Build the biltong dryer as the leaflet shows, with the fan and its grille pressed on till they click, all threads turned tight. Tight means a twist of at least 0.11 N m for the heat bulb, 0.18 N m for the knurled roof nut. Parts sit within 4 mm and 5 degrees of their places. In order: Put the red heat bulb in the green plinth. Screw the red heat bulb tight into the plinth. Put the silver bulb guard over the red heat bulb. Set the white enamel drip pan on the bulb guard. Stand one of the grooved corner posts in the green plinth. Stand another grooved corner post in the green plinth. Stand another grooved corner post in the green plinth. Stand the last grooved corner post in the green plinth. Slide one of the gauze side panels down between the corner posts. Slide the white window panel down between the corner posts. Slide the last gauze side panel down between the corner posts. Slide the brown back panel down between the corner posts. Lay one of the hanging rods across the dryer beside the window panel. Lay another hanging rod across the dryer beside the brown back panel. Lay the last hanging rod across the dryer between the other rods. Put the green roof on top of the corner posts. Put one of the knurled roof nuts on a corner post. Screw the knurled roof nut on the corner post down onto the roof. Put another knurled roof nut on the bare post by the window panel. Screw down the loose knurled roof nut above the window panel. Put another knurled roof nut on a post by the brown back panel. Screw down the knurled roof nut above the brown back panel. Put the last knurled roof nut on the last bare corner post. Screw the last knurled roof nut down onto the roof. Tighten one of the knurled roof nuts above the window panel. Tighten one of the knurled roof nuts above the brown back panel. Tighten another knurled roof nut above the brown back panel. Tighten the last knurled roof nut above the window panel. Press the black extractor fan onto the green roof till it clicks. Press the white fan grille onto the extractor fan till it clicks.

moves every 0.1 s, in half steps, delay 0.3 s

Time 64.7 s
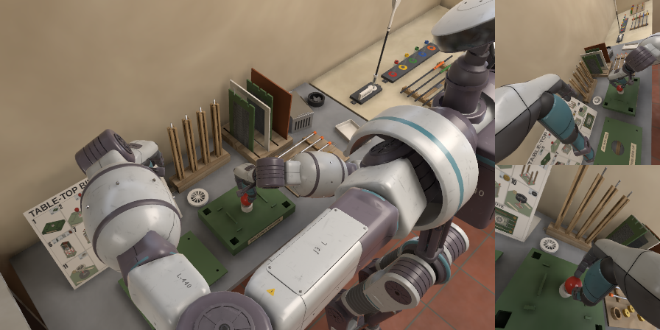C549 R498788469500600500455500589010t517535652i525577653m509555588e616767476 L440703413500600500494500400119t522514652i530370654m506370654e492636291

R500500500t482504500i517495500
Rt479510500i519490500
Rt486511500i513489500
Rt497512500i503490500
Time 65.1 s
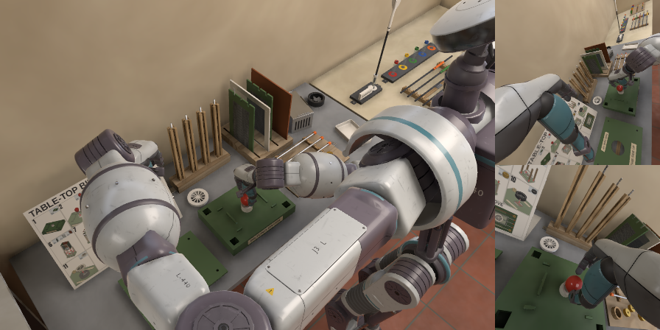C549 R498789470500600500455500589026t518526653i526588655m509555588e617768476 L440703413500600500494500400119t522514652i530370654m506370654e492636291

Rt507513500i495488498
Rt511513500i492487497
Rt512508500i494492497
Rt512507500i494493497
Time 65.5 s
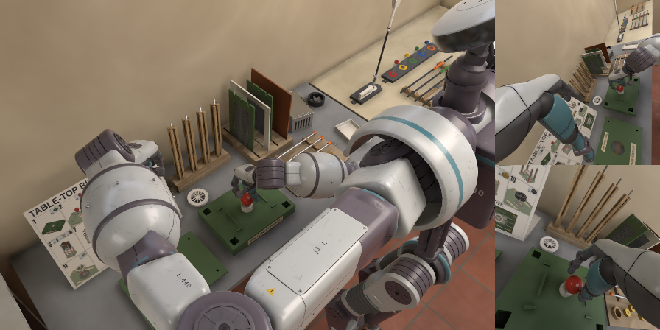C549 R498789469500600500455500589009t498537653i545577655m509555588e617768476 L440703413500600500494500400119t522514652i530370654m506370654e492636291

Rt513506500i493494497
Rt514505499i492494497
Rt515505498i492496497
Rt516505498i491496497
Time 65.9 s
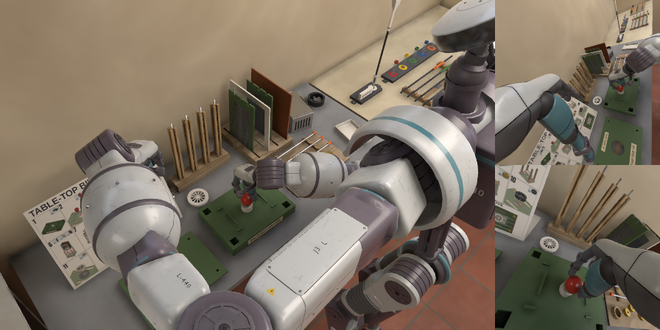C549 R498789469500600500455500589004t502540653i541573654m509555588e617768476 L440703413500600500494500400119t522514652i530370654m506370654e492636291

Rt517505498i492496498
Rt516506499i493495499
Rt515507499i495494499
Rt508493501i495508501
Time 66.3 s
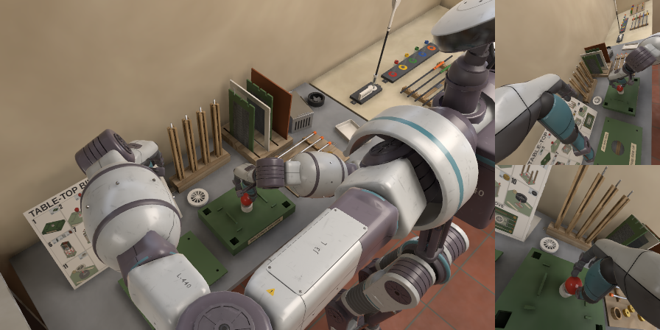C549 R498788469500600500455500589008t509538652i533576653m509555588e617767476 L440703413500600500494500400119t522514652i530370654m506370654e492636291

Rt506490501i497510501
Rt502490501i499510501
Rt494495500i505505500
Rt485502500i514498500
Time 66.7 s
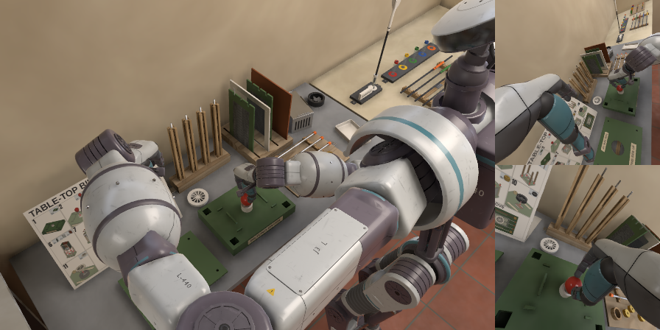C549 R497788469500600500455500589012t519535653i525578654m509555588e616767476 L440703413500600500494500400119t522514652i530370654m506370654e492636291

Rt480508500i520492500
Rt482511500i517490500
Rt492511500i507490500
Rt503513500i497489498
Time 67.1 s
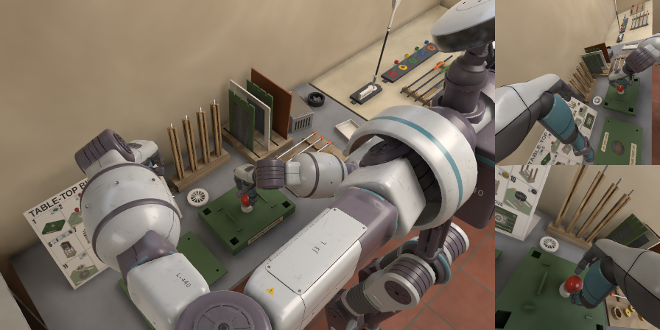C549 R498789470500600500455500589025t514526653i529587655m509555588e617768476 L440703413500600500494500400119t522514652i530370654m506370654e492636291

Rt510514500i492487497
Rt512508501
Rt512507500i495492498
Rt512506500i494493498
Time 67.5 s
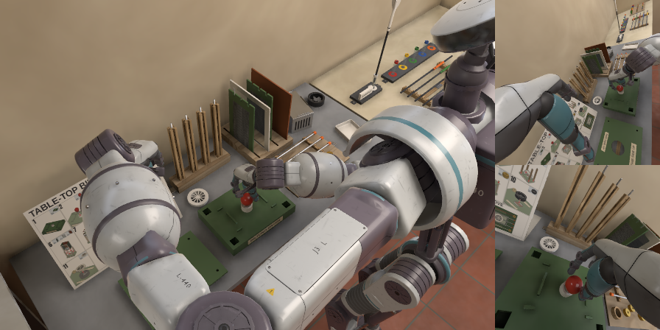C549 R498789469500600500455500589006t499539653i544575655m509555588e617768476 L440703413500600500494500400119t522514652i530370654m506370654e492636291

Rt513506499i492494497
Rt514505499i491495497
R500506500t515505498i491496497
Rt517505498i492496498
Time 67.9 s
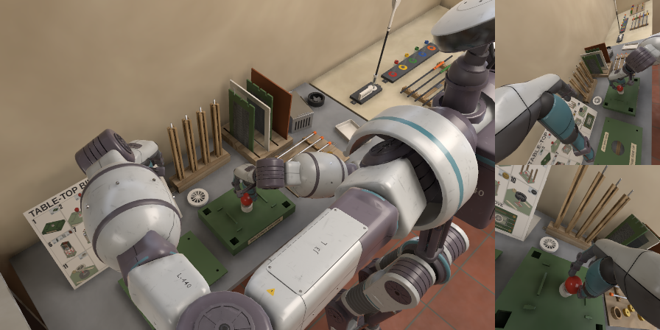C549 R498789469500600500455500589004t503539654i541573654m509555588e617768476 L440703413500600500494500400119t522514652i530370654m506370654e492636291

Rt517506498i492496498
Rt516507498i494495498
Rt509493501i495507501
Rt507491501i497509501
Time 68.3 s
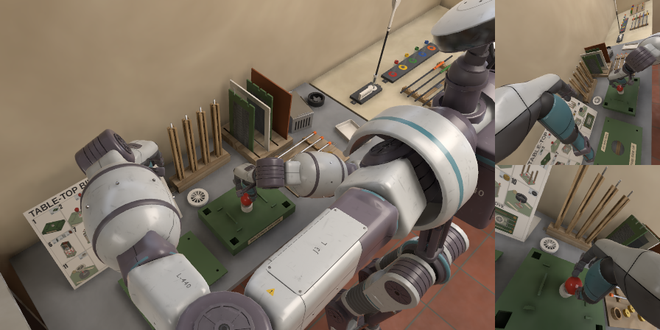C549 R497788469500600500455500589008t509537652i531576654m509555588e617767476 L440703413500600500494500400119t522514652i530370654m506370654e492636291

Rt503490501i498511501
Rt497494501i503506501
Rt489499500i511501500
Rt481506500i518494500
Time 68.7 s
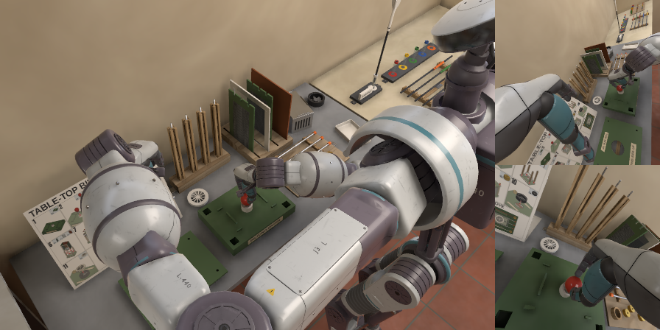C549 R498788469500600500455500589017t521531653i524582654m509555588e617768476 L440703413500600500494500400119t522514652i530370654m506370654e492636292

Rt480511500i518490500
Rt487512500i511489500
Rt499512500i501489499
Rt508513500i494487498
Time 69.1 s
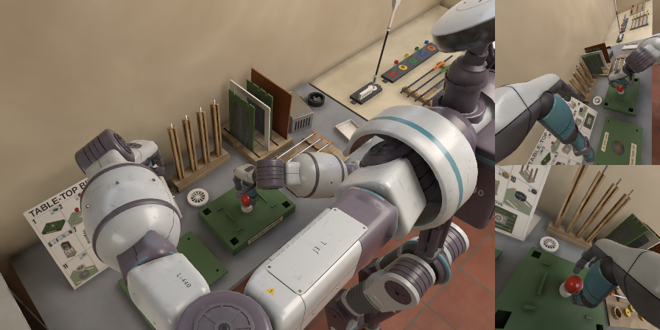C549 R498789469500600500455500589023t510527653i534586655m509555588e617768476 L440703413500600500494500400119t522514652i530370654m506370654e492636291

Rt511513500i492487497
Rt512507500i494492497
Rt512506500i494493497
Rt513506500i493494497
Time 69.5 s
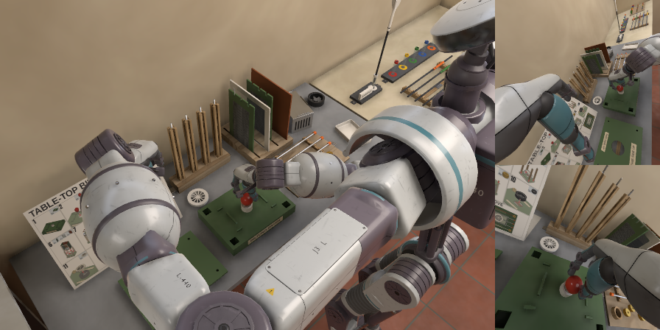C549 R498789469500600500455500589005t500539654i543573654m509555588e617768476 L440703413500600500494500400119t522514652i530370654m506370654e492636291

Rt515505499i492495497
Rt516505498i491496497
Rt517505498i491496497
Rt517506498i492496498
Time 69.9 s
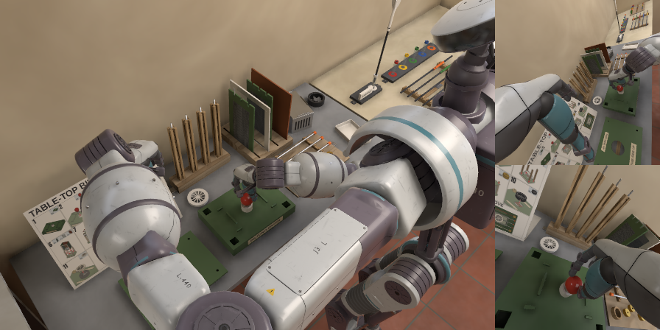C549 R498789469500600500455500589005t503539653i540573654m509555588e617768476 L440703413500600500494500400119t522514652i530370654m506370654e492636291

Rt515507498i493495498
Rt513507499i495494499
Rt507492501i495508501
Rt505490501i497511501
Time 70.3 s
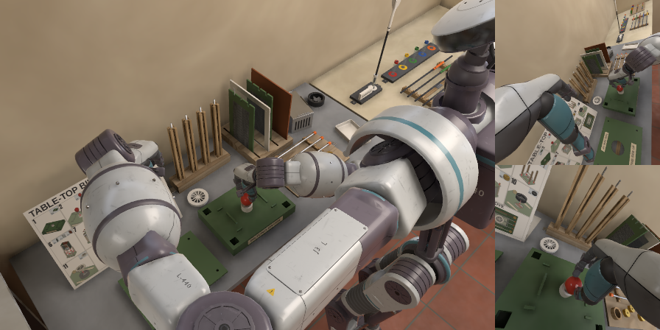C549 R498788469500600500455500589009t512536652i529577653m509555588e617767476 L440703413500600500494500400119t522514652i530370654m506370654e492636291

R502512501t501490501i500510501
Rt493496501i508504501
Rt484503500i516497500
Rt480509500i520491500
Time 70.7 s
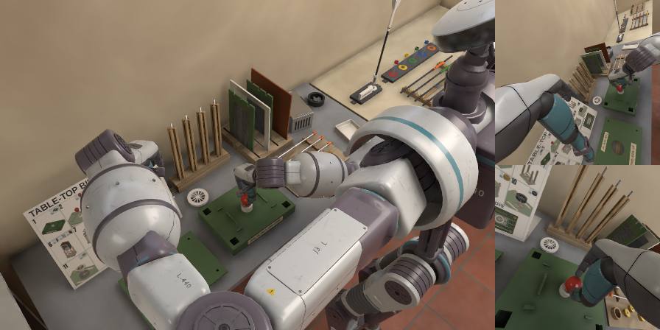C549 R498789469500600500455500589019t520530653i523583654m509555588e617768476 L440703413500600500494500400119t522514652i530370654m506370654e492636292

Rt484511500i515489500
Rt494511500i505490499
Rt505513500i496488498
Rt510514500i492487497
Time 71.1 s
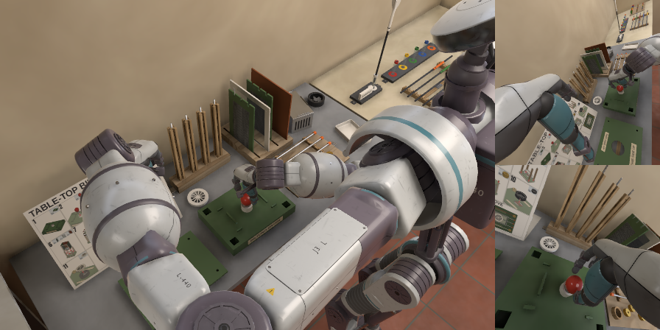C549 R498789469500600500455500589020t506529654i539584655m509555588e617768476 L440703413500600500494500400119t522514652i530370654m506370654e492636291

Rt512508500i494491498
Rt512507500i494493498
Rt513506500i493493497
Rt514506499i492494497
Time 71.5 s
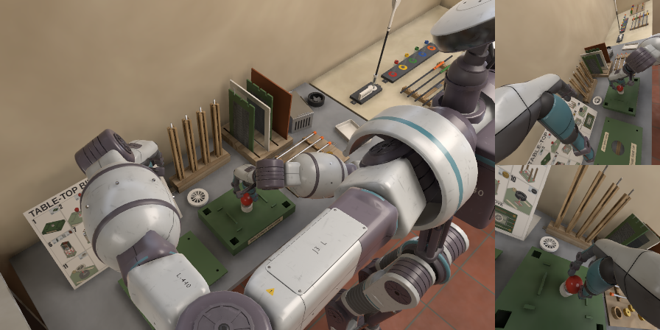C549 R498789469500600500455500589005t500539654i543573654m509555588e617768475 L440703413500600500494500400119t522514652i530370654m506370654e492636291

Rt516506499i491494497
Rt517506498i491495497
Rt517506498i491495497
Rt517507498i492495498
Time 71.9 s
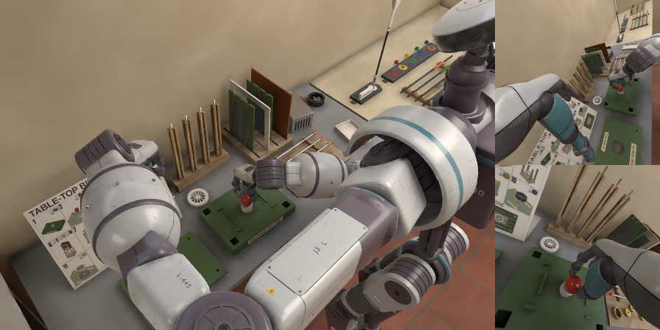C549 R498789469500600500455500589007t504538653i539575654m509555588e617768476 L440703413500600500494500400119t522514652i530370654m506370654e492636291

Rt514508498i493494498
Rt508494501i494507501
Rt505491501i497510501
Rt503490501i499510501
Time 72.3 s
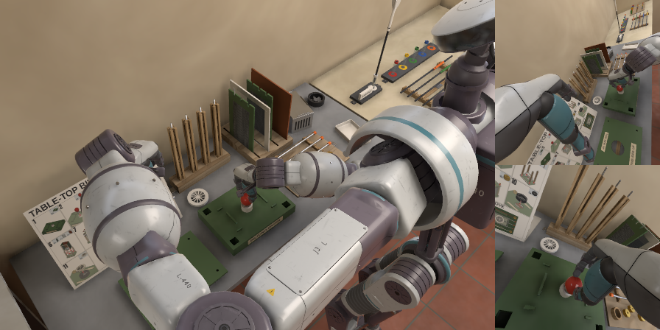C549 R497788469500600500455500589010t513536652i528577653m509555588e617767476 L440703413500600500494500400119t522514652i530370654m506370654e492636291

Rt496494500i505505500
Rt487500500i513499500
R500500500t480507500i519493500
Rt481511500i518490500
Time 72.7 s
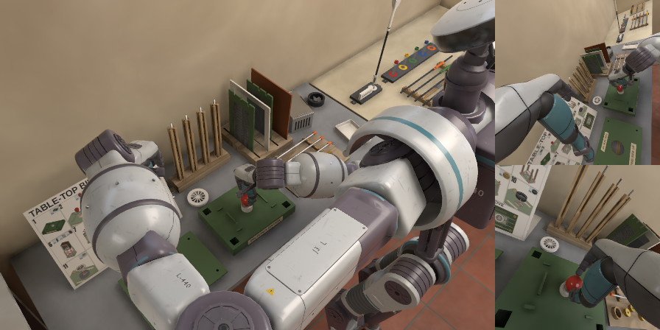C549 R498789469500600500455500589023t521528653i523587655m509555588e617768476 L440703413500600500494500400119t522514652i530370654m506370654e492636292

Rt490512500i509490500
Rt501513500i499489499
Rt509514500i493487498
Rt511512500i493488497
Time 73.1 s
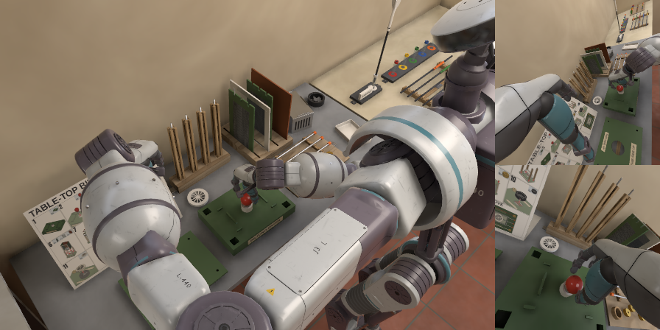C549 R498789469500600500455500589017t501531654i542582655m509555588e617768476 L440703413500600500494500400119t522514652i530370654m506370654e492636291

Rt512507500i494492497
Rt512507500i493493497
Rt514506500i492494497
Rt516506499i491494497
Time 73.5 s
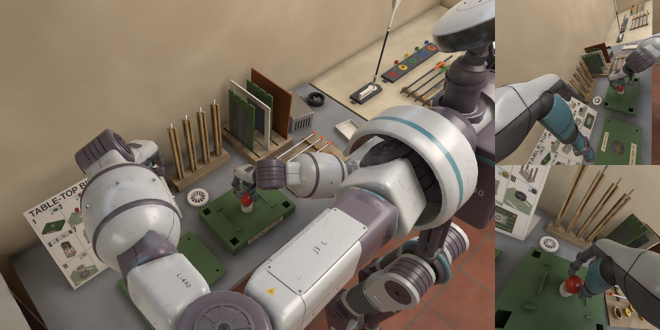C549 R498789469500600500455500589004t500539654i543573655m509555588e617768475 L440703413500600500494500400119t522514652i530370654m506370654e492636291

Rt517506499i490494497
Rt518506498i491494497
Rt518507498i492494498
Rt516508498i493494498
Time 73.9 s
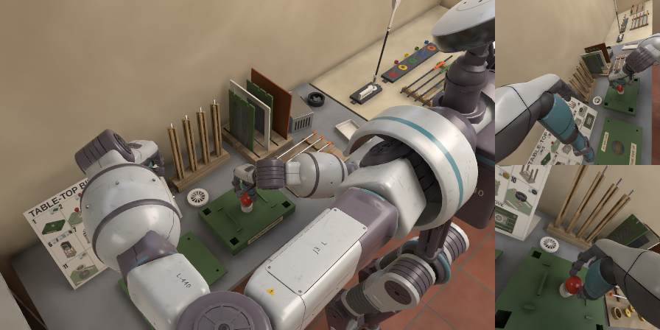C549 R498789469500600500455500589008t504538653i537576654m509555588e617768476 L440703413500600500494500400119t522514652i530370654m506370654e492636291

Rt514508498
Rt508492501i496509501
Rt505490501i498511501
R502512501t500491501i501510501
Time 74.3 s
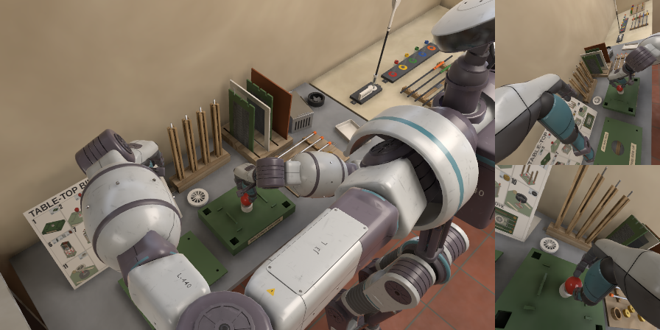C549 R497788469500600500455500589011t514535652i527577654m509555588e617767476 L440703413500600500494500400119t522514652i530370654m506370654e492636291

Rt490497500i509503500
Rt482504500i517496500
Rt480510500i520490500
Rt486512500i513489500
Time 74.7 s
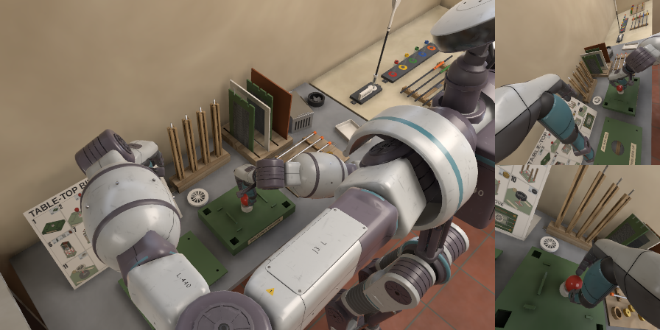C549 R498790469500600500455500589024t521527653i523587655m509555588e617768476 L440703413500600500494500400119t522514652i530370654m506370654e492636292

Rt497512500i503489499
Rt507513500i495488498
Rt511513500i492487497
Rt512508501i494492498
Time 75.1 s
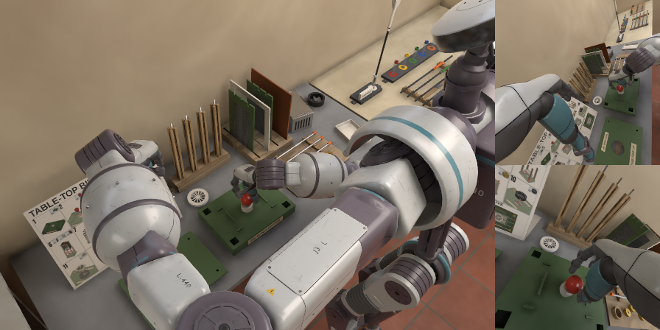C549 R498789469500600500455500589014t499533654i545580655m509555588e617768475 L440703413500600500494500400119t522514652i530370654m506370654e492636291

Rt512507500i494493497
Rt513507500i493493497
Rt515506499i492494497
Rt517506499i490494497
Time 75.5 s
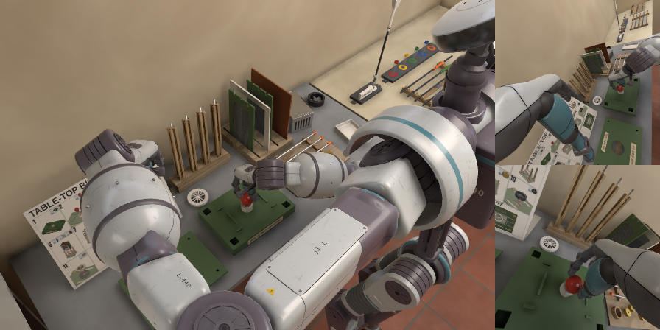C549 R498789469500600500455500589005t500539654i542574655m509555588e617768475 L440703413500600500494500400119t522514652i530370654m506370654e492636291

Rt518506498i490494497
Rt518507498i491494497
Rt517508498i492494498
Rt514508498
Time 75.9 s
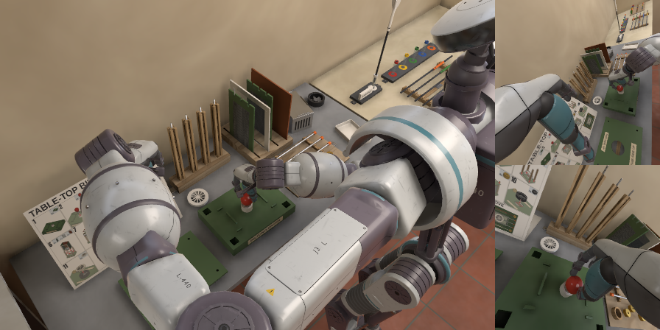C549 R498789469500600500455500589009t505537653i536576654m509555588e617768476 L440703413500600500494500400119t522514652i530370654m506370654e492636291

Rt509494501i495507501
Rt506491501i497510501
Rt503491501i499510501
Rt495495500i506505500
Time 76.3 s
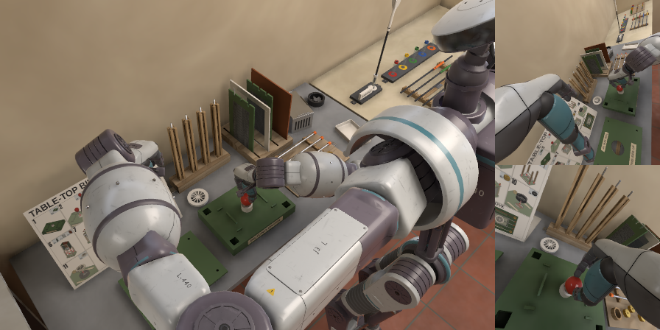C549 R497788469500600500454500589011t515535652i525578654m509555588e617767476 L440703413500600500494500400119t522514652i530370654m506370654e492636291

Rt485502500i514498500
R500500500t479508500i519492500
Rt482511500i517489500
Rt493511500i508489500
